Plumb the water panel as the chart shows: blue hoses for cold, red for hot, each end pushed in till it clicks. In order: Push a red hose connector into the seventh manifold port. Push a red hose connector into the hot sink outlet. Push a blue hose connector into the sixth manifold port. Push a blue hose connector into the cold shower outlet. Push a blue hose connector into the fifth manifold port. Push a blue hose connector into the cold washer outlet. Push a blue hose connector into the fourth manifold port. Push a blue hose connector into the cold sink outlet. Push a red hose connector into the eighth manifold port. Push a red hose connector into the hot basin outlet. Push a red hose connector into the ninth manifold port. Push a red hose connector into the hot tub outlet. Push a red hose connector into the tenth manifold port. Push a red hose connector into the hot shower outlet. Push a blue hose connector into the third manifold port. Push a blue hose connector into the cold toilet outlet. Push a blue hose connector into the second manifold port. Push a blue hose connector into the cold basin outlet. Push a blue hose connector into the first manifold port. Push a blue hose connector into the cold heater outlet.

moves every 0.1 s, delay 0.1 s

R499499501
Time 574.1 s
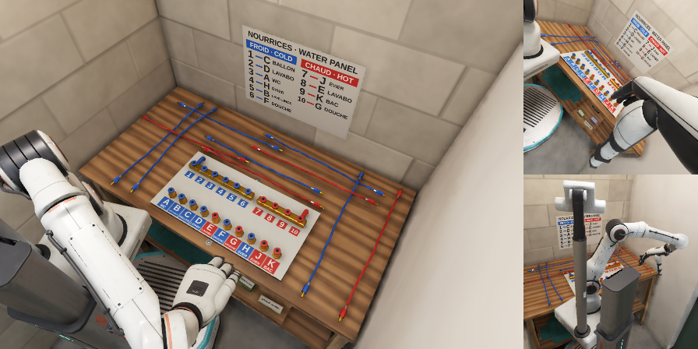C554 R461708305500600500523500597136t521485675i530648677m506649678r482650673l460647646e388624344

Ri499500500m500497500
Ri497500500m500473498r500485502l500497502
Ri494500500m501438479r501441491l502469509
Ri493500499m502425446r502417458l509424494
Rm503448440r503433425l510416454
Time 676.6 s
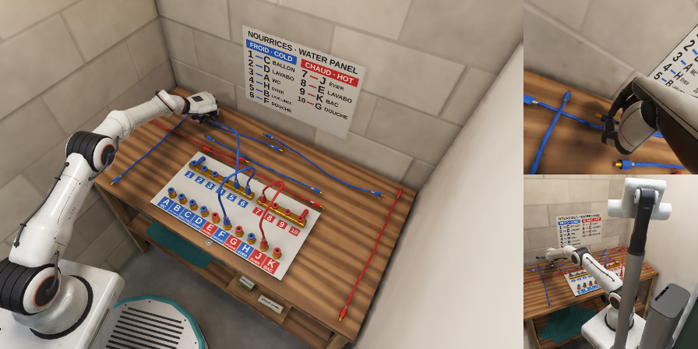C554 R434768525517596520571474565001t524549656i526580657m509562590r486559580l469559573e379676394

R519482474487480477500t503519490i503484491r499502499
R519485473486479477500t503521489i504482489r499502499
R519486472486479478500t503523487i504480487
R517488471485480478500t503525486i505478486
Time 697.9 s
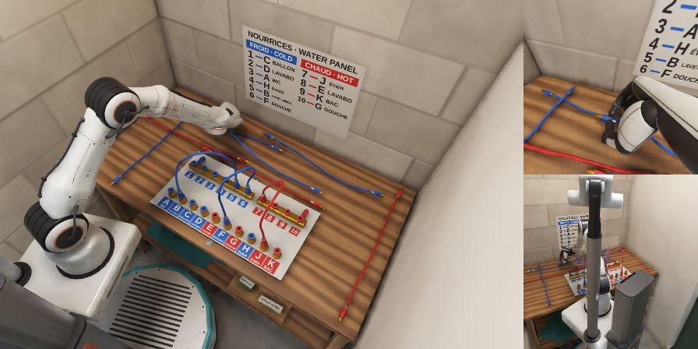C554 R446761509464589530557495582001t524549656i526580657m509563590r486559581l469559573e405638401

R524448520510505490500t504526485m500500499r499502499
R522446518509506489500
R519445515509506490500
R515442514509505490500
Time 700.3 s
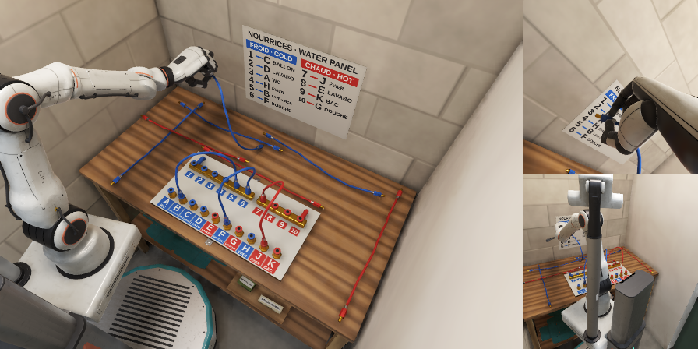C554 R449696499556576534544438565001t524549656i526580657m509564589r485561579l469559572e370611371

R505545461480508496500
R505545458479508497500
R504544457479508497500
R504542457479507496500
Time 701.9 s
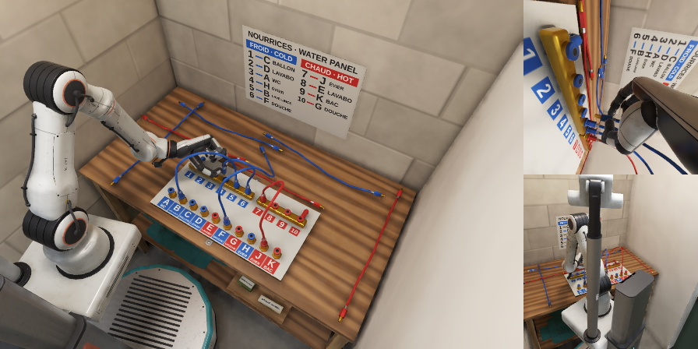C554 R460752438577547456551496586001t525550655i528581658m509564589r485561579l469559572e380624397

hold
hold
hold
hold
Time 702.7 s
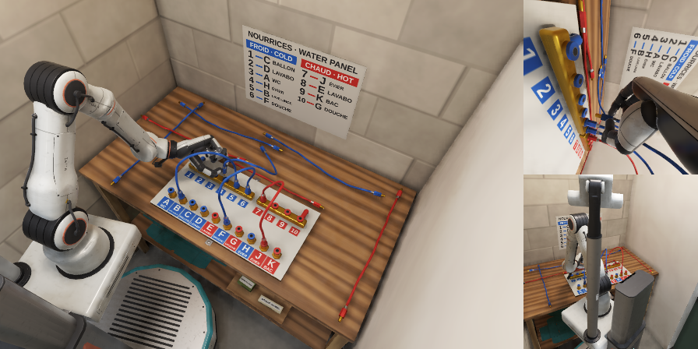C554 R460752438577547456551496586000t525551654i526581659m509564589r485561579l469559572e380624397

hold
R499499499500500499500
R499502498500500497500
R499506498500500495500
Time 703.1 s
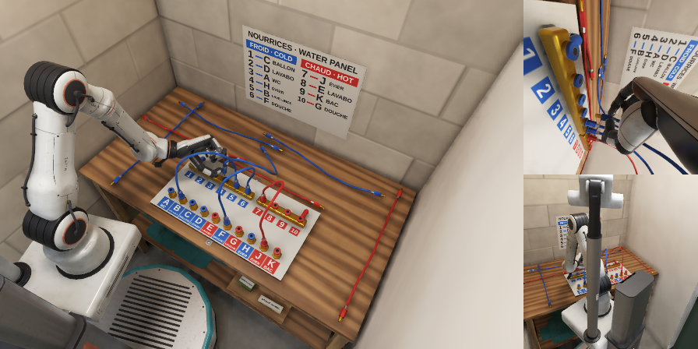C554 R460752438577547456551495586000t525551654i527581659m509564589r485561579l469559572e380625398

R498510499500500492500
R498513499500500491500
R498513499500500494500
R499511498500500497500
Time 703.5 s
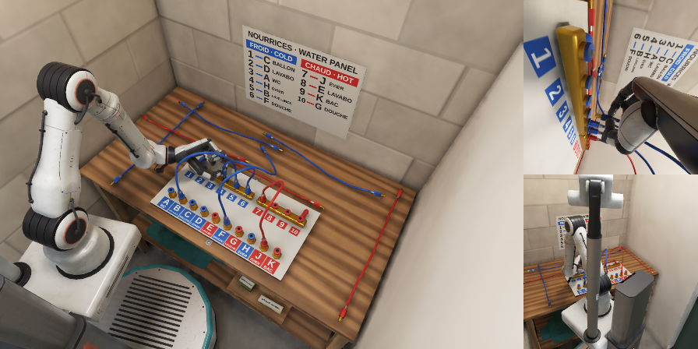C554 R459756438581539457551490586000t525551654i527581659m509564589r485561579l469559572e382631406

R500508499500500498500
R500505499
hold
Rt504522488i504476483
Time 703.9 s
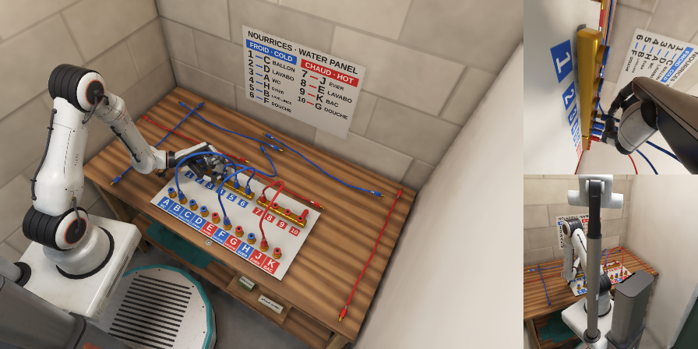C554 R459760438582536457550488586000t524551654i527581659m509564589r485561579l469559572e383636411

hold
hold
hold
R501503499502500501500
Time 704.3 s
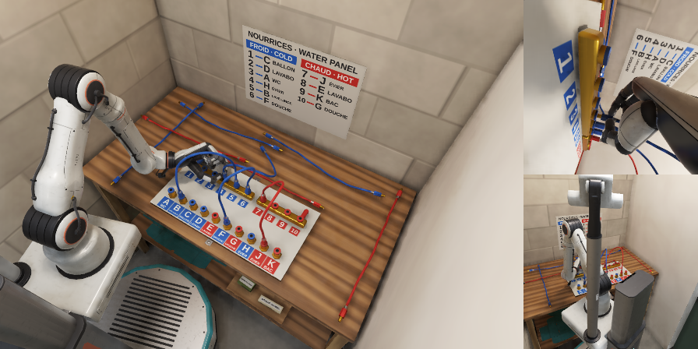C554 R459760438582537457550488586000t524551654i526581659m509564589r485561579l469559572e383636411

R501506499505500502500
R501509498508500500500
R501509498509500498500
R500511497507500499500
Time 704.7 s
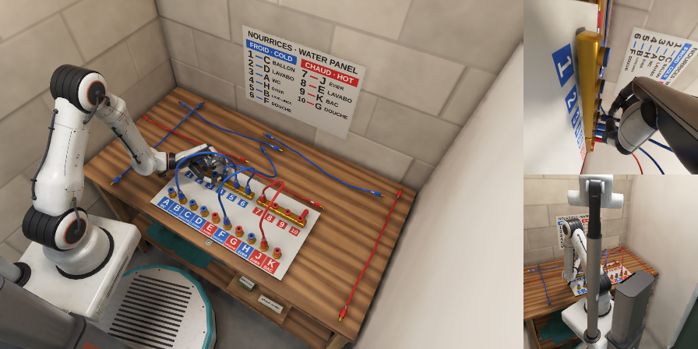C554 R459762438582540459550483585000t523551654i526581659m509564589r485561579l469559572e384637411

R500513497505501500500
R500511498502501500500t507521489i505475483
R500507499499500501500
R500502499494499503500
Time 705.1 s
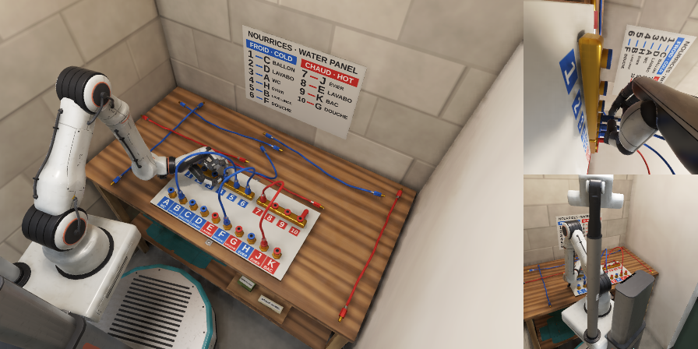C554 R460764438582542462551475583000t520552653i526582659m509564589r485561579l469559572e385639414

R500498499492499505500
R500497499494500504500
hold
hold
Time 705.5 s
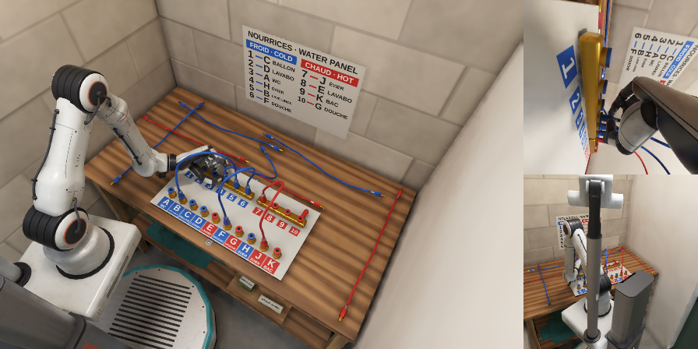C554 R460763438581543459551485585000t522551654i526581659m509564589r485561579l469559572e384636411

R499502499
R500506499
R500503499
R500500499
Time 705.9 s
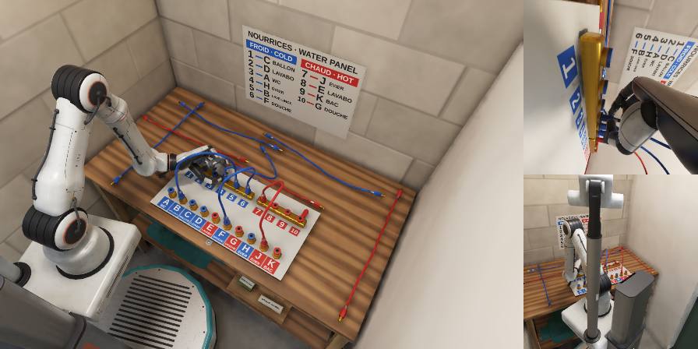C554 R460763438581543459551485585000t521551654i526582659m509564589r485561579l469559572e384636411

hold
R499500499
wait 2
R500501499t503511495i502487492
Rt499500500i500499500
R499501499t500499500i500501500
R499501499t500498500i500502500
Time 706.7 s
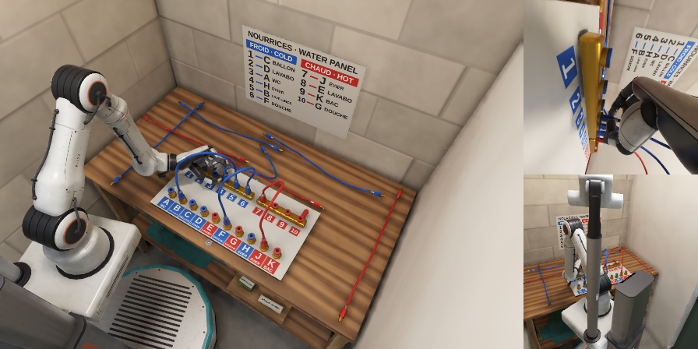C554 R459763438581543459551485585000t521551654i525582659m509564589r485561579l469559572e384636411

R497499500t501497500i500503500
R495495502t500497500i500503500
R492490506501500499500t501494500i499507499m500499506r500498505l501498503
R490485511502501499500t502496500i499505498m500499508l501496505
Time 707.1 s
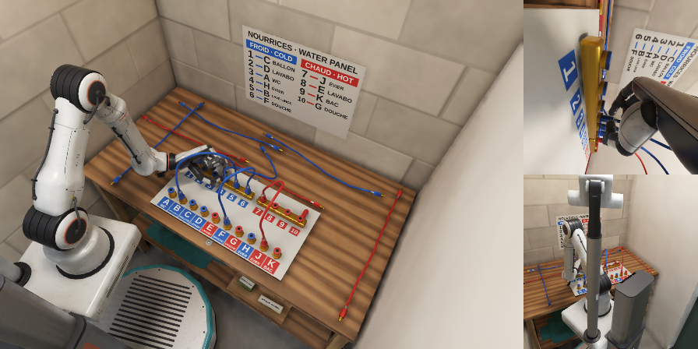C554 R458763438581543459551485585005t522548654i526585659m509564589r485561579l469559572e383636411

R490477519505503499500t502498501m500499508r501496506l501498507
R494472526508504498500i500500499m500500509r500498507l501499504
R502467533513505500500i500499499m500500508r500499506l501500503
R512466537518504504500t501500500m500500503r500501505l500500502
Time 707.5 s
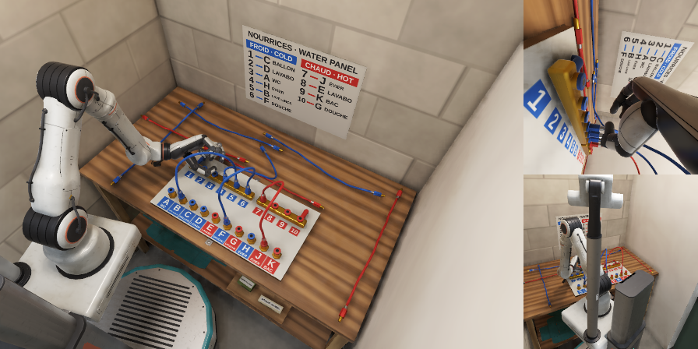C554 R454754446580544460553478582010t523544655i525590657m509562599r486557587l469556579e377632408

R525468537523502510500m500500503r500500503l500500502
R536475532525500514500r500500503l500500503
R545481527526497517500
R549489522525495519500l501500502
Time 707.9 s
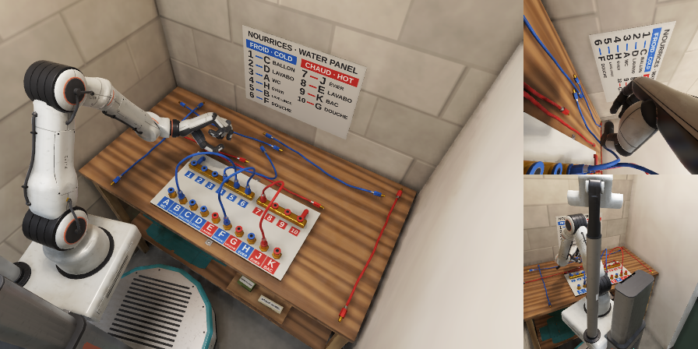C554 R464742464571566473561462569010t524544655i525589657m509562605r486557593l469556582e379625399

R550496517524495519500
R547503511521496519500
R541508506518496518500
R535510503516497516500
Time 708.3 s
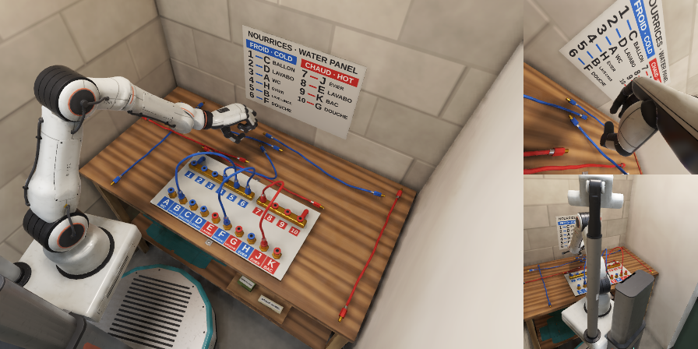C554 R483742475548588502570460560010t524544655i525589657m509562605r486557594l470556584e390624391

R527513500513498514500
R521513499510498513500
R515513498508499510500
R513513497507500509500
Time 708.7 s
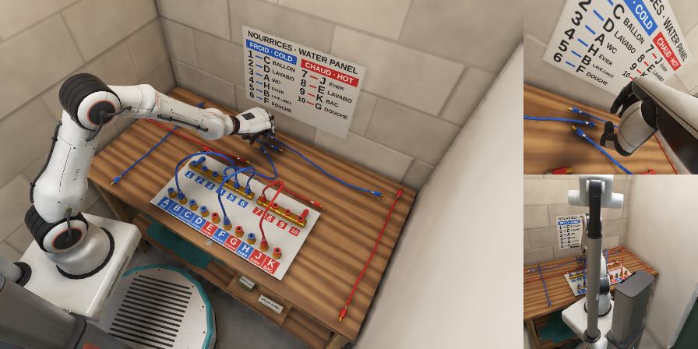C554 R495747478527594519576467556010t524544655i525589657m509562605r486557594l470556584e401628389

R509512497507500508500
R508511496506500508500
R505513496505500508500
R506513496506501508500
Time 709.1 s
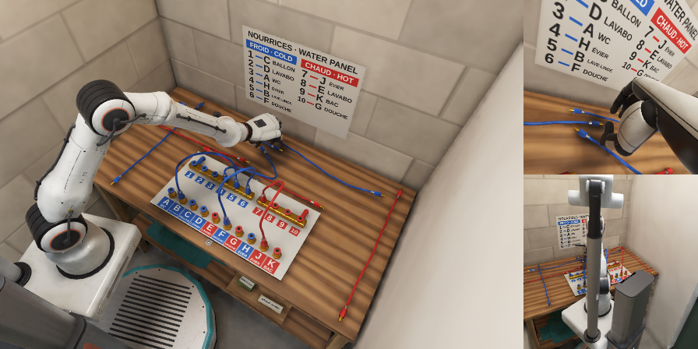C554 R499753478514595528580472553010t524544655i525589657m509562605r486557594l470556584e408632389

R505516495507501509500
R504517494507501509500
R501522495508501510500
R499524497508501510500
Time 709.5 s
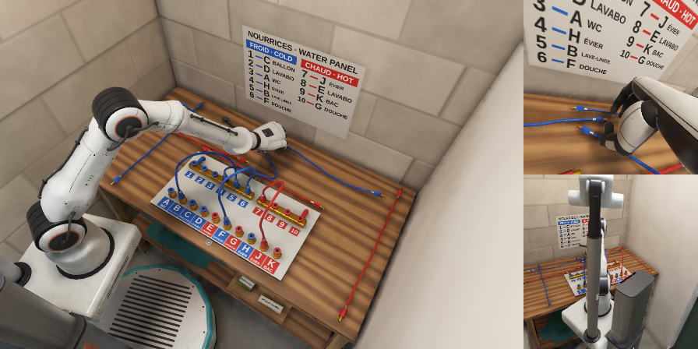C554 R501760477502593536584479550010t524544655i525589657m509562605r486557594l470556584e414637389

R497523499506501509500
R496518502505501507500
R496512503
R496506503
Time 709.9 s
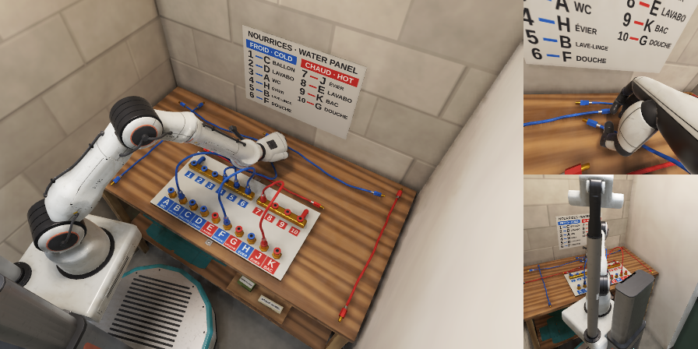C554 R500770477490589544587486548010t524544655i525589657m509562605r486557594l470556584e421644390

R497501502
hold
hold
hold
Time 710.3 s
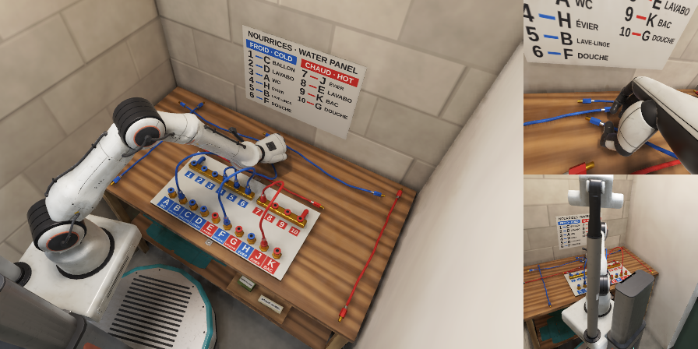C554 R499772478489589545587486547010t524544655i525589657m509562605r486557594l470556584e421646391

R498501502
R497504505501501501500
R494508508
R493510511
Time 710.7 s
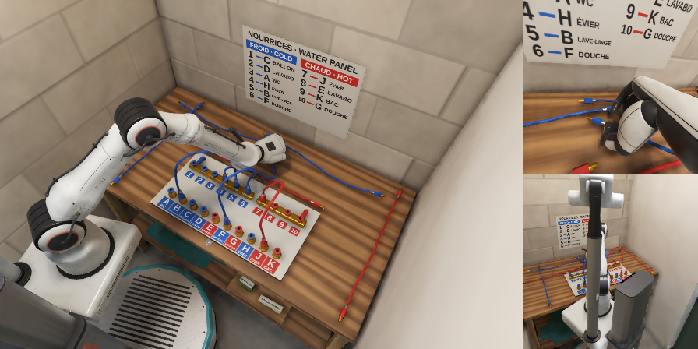C554 R498773480489588546588487547010t524544655i525589657m509562605r486557594l470556584e422647391

R493512511
R494511508
R496508504
R498504502501501500500
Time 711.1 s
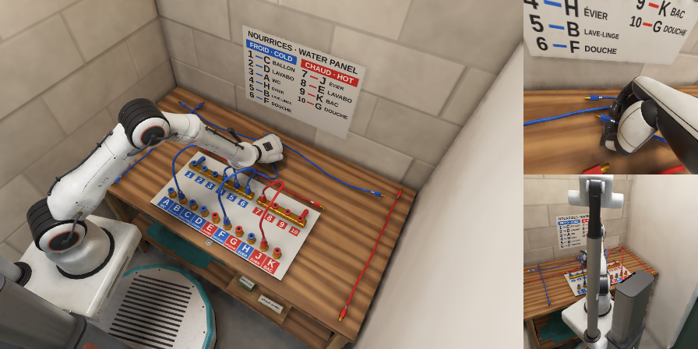C554 R496779484489588546588487547010t524544655i525589657m509562605r486557594l470556584e422650395

R499501500
R499499500500500500500
hold
hold
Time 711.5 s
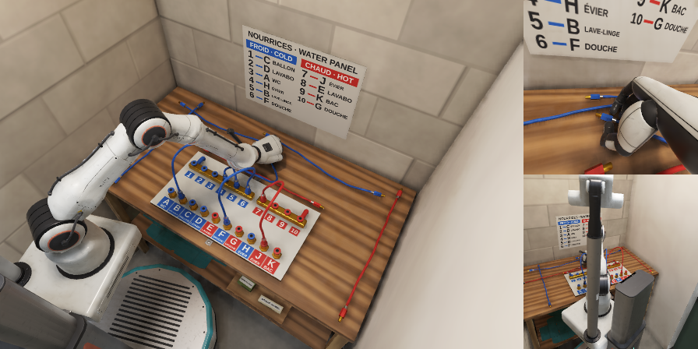C554 R496780485489588546588487546010t524544655i525589657m509562605r486557594l470556584e422651396

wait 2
Rt500501500i500499500
R499499499499499499500t500505500i501495500
hold
R499498499t500504500i501495500
Rt500503500i500495500
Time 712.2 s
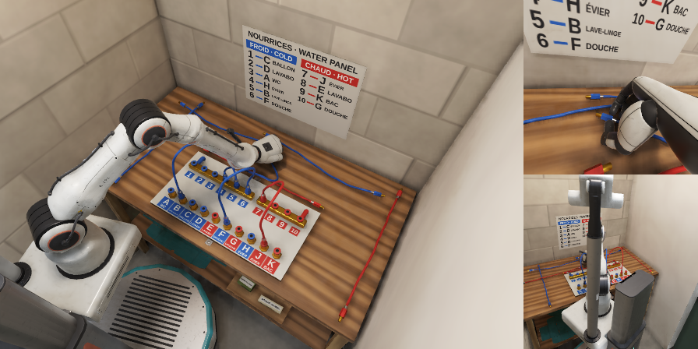C554 R496780485489589545587487547004t524548655i526585657m509562605r486557594l470556584e422651396

Ri500495500
Rt500503500i500495500
Rt501506496i502492495m500500498r500500498l500500499
Rt502515491i503485490m500499495r500500496l500500496
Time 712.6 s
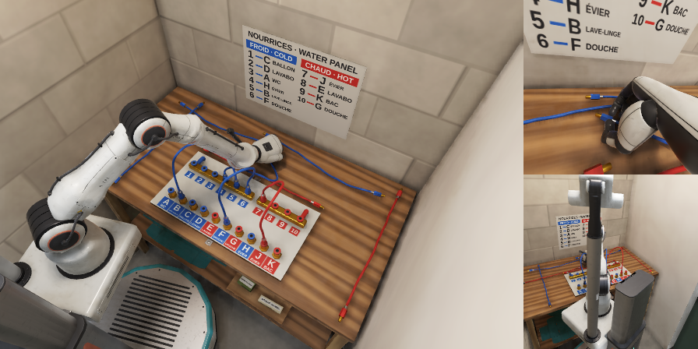C554 R496780485489589545587487547001t524550655i525582658m509562605r486557594l470556584e422651396

Rt503523487i505479486r500500496l501501496
Ri504480487m500500495r500500496l501501496
Rt503525486i505478487m500500495r500500496l501501497
R499496499t502525486m500500496r500500496l501501497
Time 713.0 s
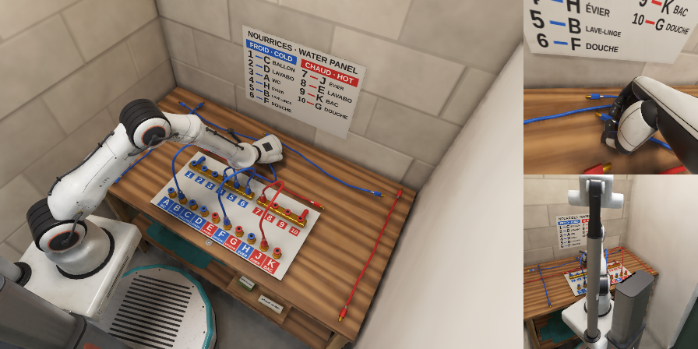C554 R496780485489589545587487547000t525549655i526581656m509561600r486557589l470557580e422651396

R499493499m500500496r500501496l500501497
R496486500500499500500m500500496r500501496l500501497
R491479500499497499500m500500496r500501496l500501497
R481470501497494498500m500501496r499501496l500501497
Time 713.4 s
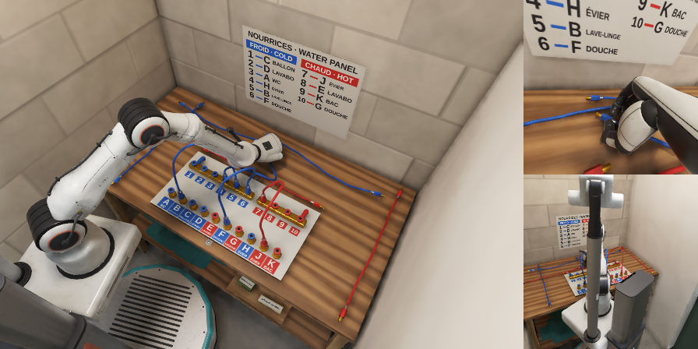C554 R495777485489589545587487547000t525550656i526581657m509562594r486558584l470558576e421649395

R472463502496492497500
R464457502494489496500m500502498r499502498
R457455500493486496500
R453455498493484495500
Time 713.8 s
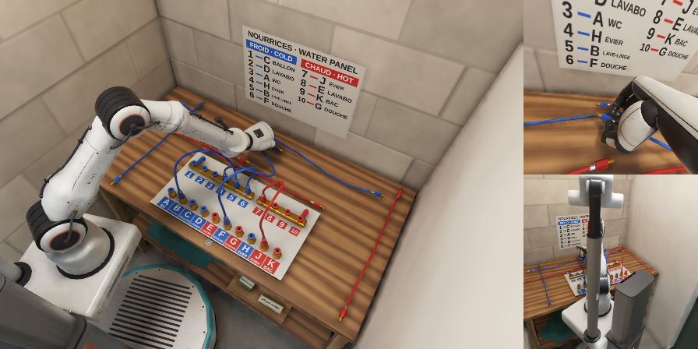C554 R485762485489592539580486558001t525550656i526581657m509563590r486559580l469559573e412637391

R452456495492483495500r500502499
R451456492492482494500
R453458488492482493500
R452458483492480493500
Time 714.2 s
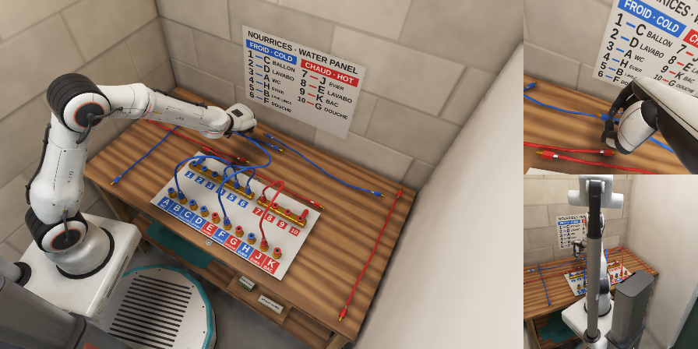C554 R465743482491596526563485576001t525550656i526581657m509564589r486561580l469559573e395622382

R454459479492479493500
R456462474492478491500
R457463469492477490500
R458465463493475489500
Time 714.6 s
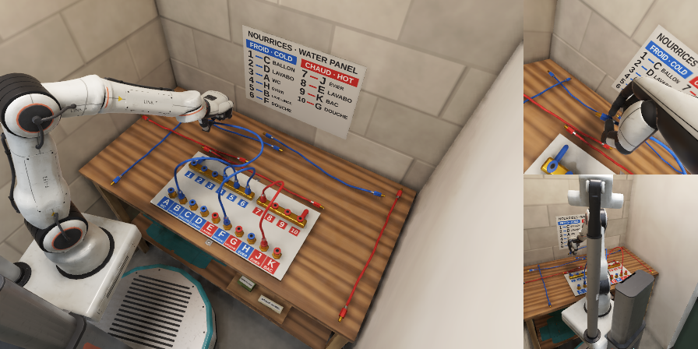C554 R446725473500599514536487592001t525550656i526581657m509564589r486561580l469559573e378612368

R462469458494474487500
R467474452495473486500
R472479447496472486500
R479485445498472486500
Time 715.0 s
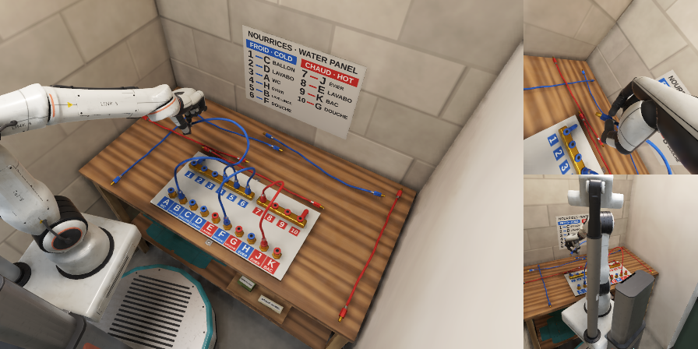C554 R430711454518598511496490599001t525550656i526581657m509564589r486561580l469559573e359609348

R486490444500472486500
R493496446500474487500
R499502451501477489500
R505507455502479491500
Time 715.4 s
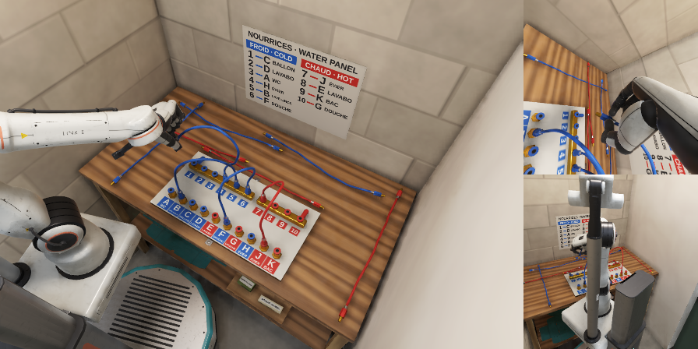C554 R425706431534591524455493589001t525549656i526580657m509564589r486561580l469559573e340612338

R509509457502480492500
R514512458503482492500t502526485i504479488
R517515460504485492500
R522519461504489492500
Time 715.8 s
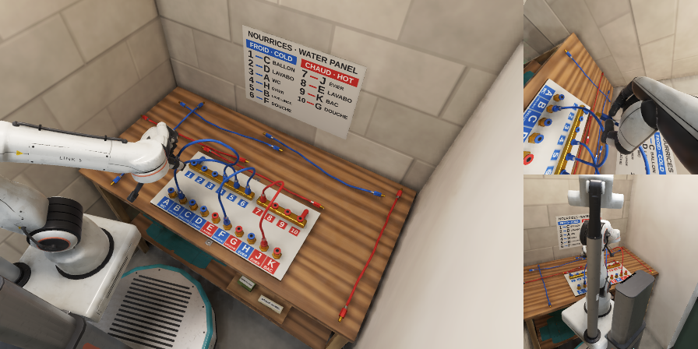C554 R428708413538582542429496571001t525550656i526580657m509564589r486561580l469559573e339612346

R527523460505493491500
R531526461506496491500t501523485i503477485
R534528463506498491500
R536529468506500492500
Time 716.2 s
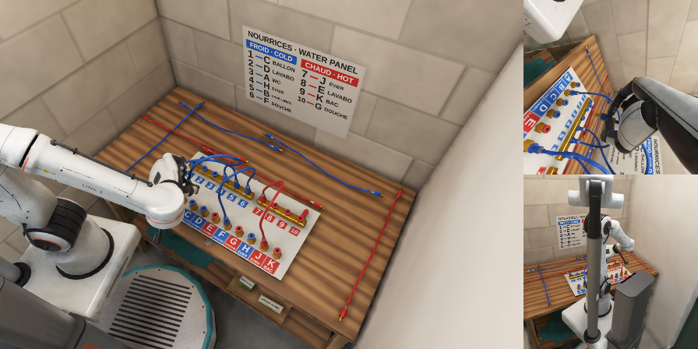C554 R440717397542571556421499561000t525552655i527582659m509564589r486561580l469559573e358609351

R537529473505501492500
R538530476505501492500
R538529480505501493500
R539529483505502494500
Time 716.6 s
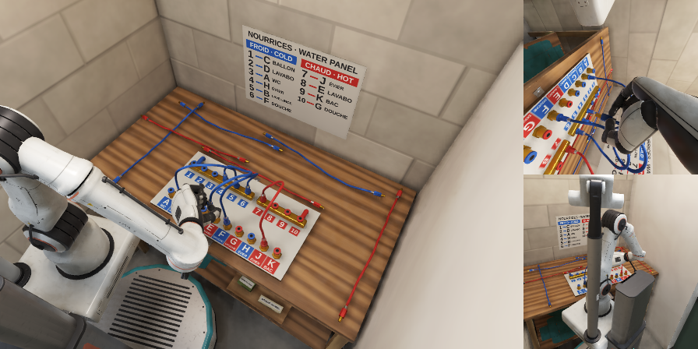C554 R457729385549559565420501560000t524551655i525582659m509564589r486561580l469559573e385612344

R541530485505502494500
R539530489505501495500
R536530493504501495500
R530527497503501496500
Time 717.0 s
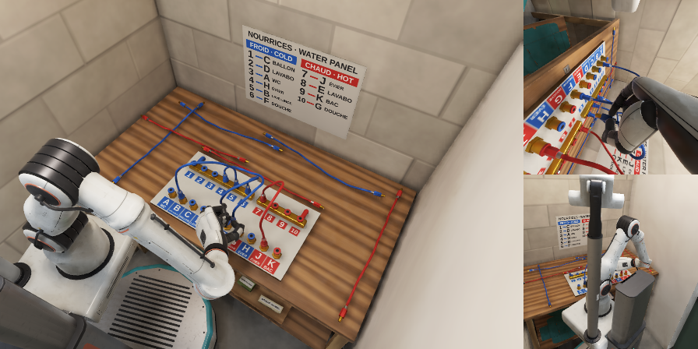C554 R474741379553548570420501560000t524551655i525582659m509564589r486561580l469559573e408624336

R523523500502502497500
R513516502
R506509503t503523487i506476484
R503504503
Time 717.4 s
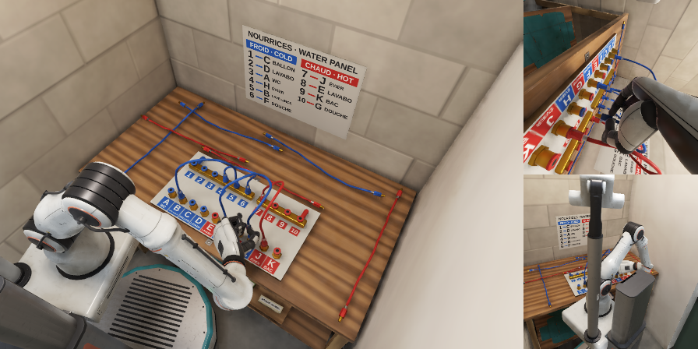C554 R485751379555543572420501560000t524551655i525582659m509564589r486561580l469559573e420634332

hold
R499500500
hold
hold
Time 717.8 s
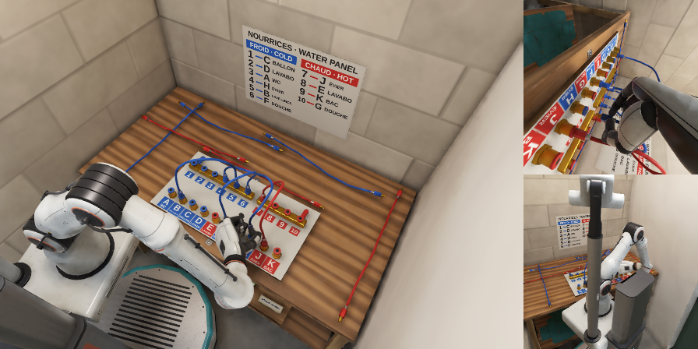C554 R486752380556544571421502561000t524551655i525582659m509564589r486561580l469559573e421634333

hold
R499500502
hold
hold
R499499501
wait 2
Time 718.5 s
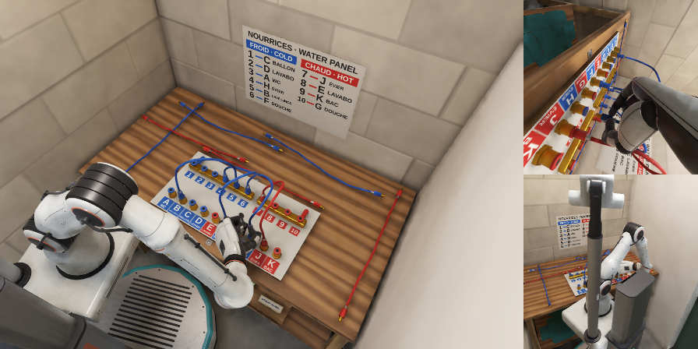C554 R486752380556544571421502561000t524551655i525582659m509564589r486561580l469559573e421634333

hold
R499502500501500500500
R500506499501500501500
R500510498501500503500t502522488i505475483
R500512499501500503500
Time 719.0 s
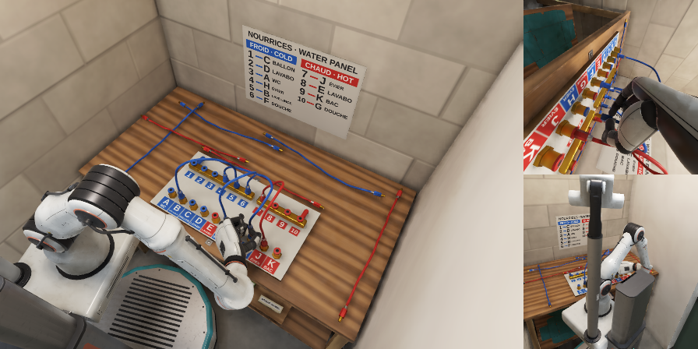C554 R486754380556543571421501561000t524551655i525582659m509564589r486561580l469559573e422636332

R500511499
R500509500
R499506500
R499504501
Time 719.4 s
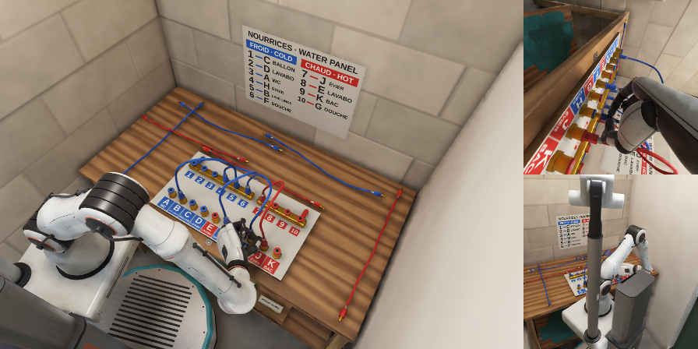C554 R486759379554544572421498561000t525551655i527582659m509564589r486561580l469559573e426640331

Rt502524487i503476484
hold
hold
R499503500501500501500
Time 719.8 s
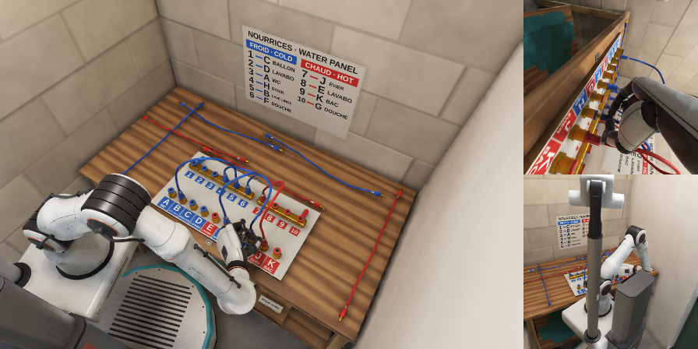C554 R486760379554544571421498561000t524551656i527581658m509564589r486561580l469559573e426640331

R499506500502500503500
R500509500504500505500
R500509500505500507500
R500511501504500506500
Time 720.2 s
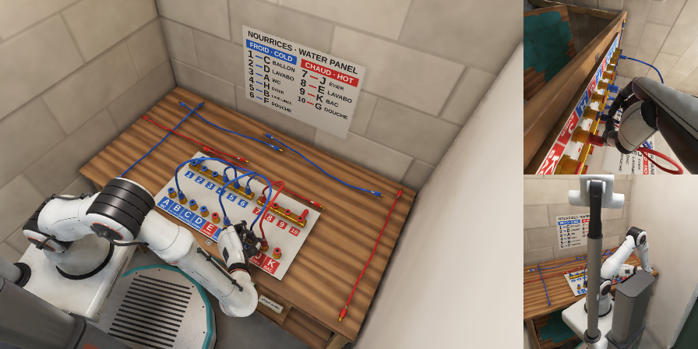C554 R486761379552544573421493561000t523551656i527581658m509564589r486561580l469559573e428643329

R500513502503500504500
R500511502
R500506502499501500500
R499501502496501496500
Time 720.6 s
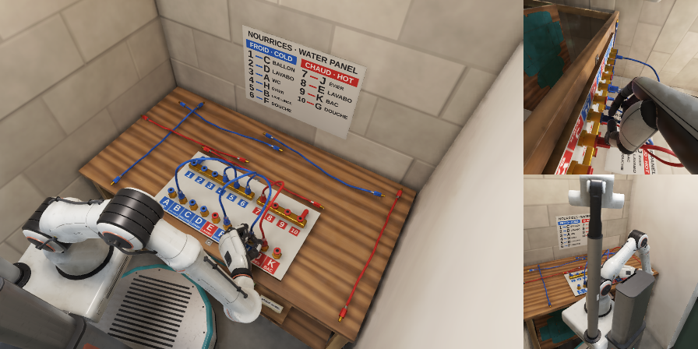C554 R486764379549544575421485560000t519552655i527581658m509564589r486561580l469559573e431648328

R499497502495500493500
R499497502496500495500
hold
hold
